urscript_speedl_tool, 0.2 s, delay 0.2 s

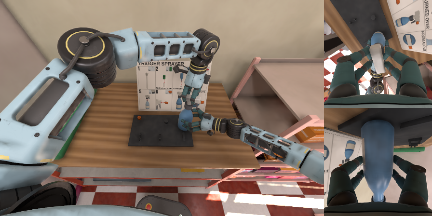R 131 534 377, -81 34 48, -51 0 -86, 56, tips 18 -36 131, 19 37 131, -19 36 131, -19 -37 131. L 123 382 382, 0 100 0, 48 0 88, 30, tips 19 22 131, 19 -24 132, -19 -22 131, -19 23 131. Head 12 50. Camera 627, 0 77 64, 100 0 0

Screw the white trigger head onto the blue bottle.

speedl(in_tool([0.000, 0.000, 0.000, 0.00, 0.00, 0.00]), a=5) # right
rq_move(160) # right
set_thumb([0.000, 0.000, 0.000]) # right
set_index([0.000, 0.000, 0.000]) # right
set_middle([0.000, 0.000, 0.000]) # right
set_ring([0.000, 0.000, 0.000]) # right
speedl(in_tool([0.002, -0.001, 0.001, -0.01, 0.00, 1.89]), a=5) # left
rq_move(198) # left
set_thumb([0.000, 0.000, 0.000]) # left
set_index([0.000, 0.000, 0.000]) # left
set_middle([0.000, 0.006, 0.000]) # left
set_ring([0.000, 0.000, 0.000]) # left
set_head([0.00, 0.00])
